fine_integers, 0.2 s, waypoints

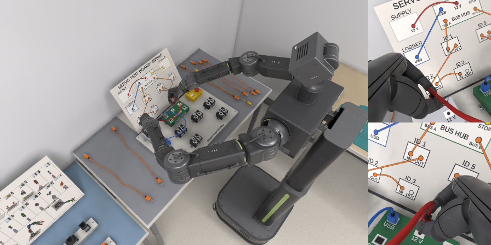R 643 104 896, -10 41 -91, 99 1 -10, 2, tips 13 27 104, 14 47 106, 5 38 53, -8 36 47, -18 35 43. L 609 282 945, 5 -42 -91, -100 0 -6, 2, tips 14 -28 104, 14 -48 105, 5 -38 53, -9 -36 47, -18 -35 43. Base. Camera -21 725 2067, 37 -40 -84, -75 -66 -2
64331,10366,89582,-19626,-19330,-3113,244,1349,2744,10418,1381,4727,10569,537,3770,5306,-838,3566,4714,-1846,3518,4288,60855,28158,94501,19907,-20178,5013,214,1380,-2796,10423,1355,-4762,10542,533,-3777,5319,-859,-3603,4714,-1834,-3491,4256,0,0,0

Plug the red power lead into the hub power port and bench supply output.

64379,10524,87809,-19734,-19338,-3228,0,1577,4616,9697,1698,2801,9724,536,3772,5297,-843,3572,4688,-1817,3527,4300,60887,27070,91013,19958,-20141,4872,0,1507,-4854,9578,1743,-2933,9733,530,-3779,5310,-791,-3453,4785,-1780,-3398,4334,0,-81,0
